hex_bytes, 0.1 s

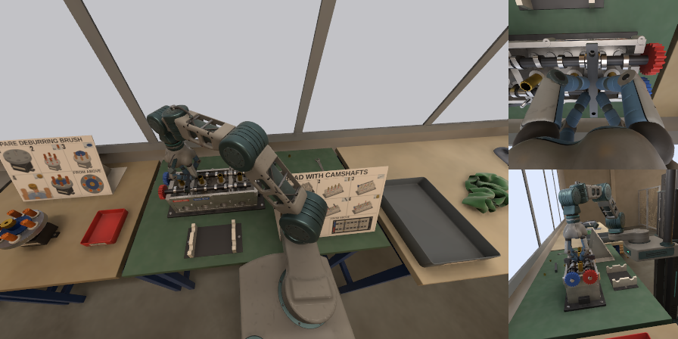R -276 553 456, 0 100 -1, -76 0 65, 22, tips 0 -21 154, 19 0 154, 0 20 154, -20 0 155. Base. Head -6 49. Camera 743, 0 75 66, 100 0 0

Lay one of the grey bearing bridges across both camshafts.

7F2802815800800800F53800800800800800800800800800800800800800800800800800
